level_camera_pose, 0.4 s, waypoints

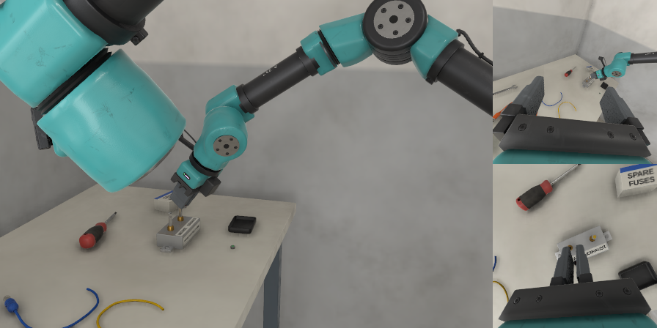R -137 362 993, -51 81 28, 48 0 88, 9. L -166 103 537, -37 15 92, 92 -8 38, 94. Camera 465, 0 28 96, 100 -1 0
R466591498449581528548500588009 L458526384463515592592492538094

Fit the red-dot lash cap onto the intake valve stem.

R459592498449581529548500587000
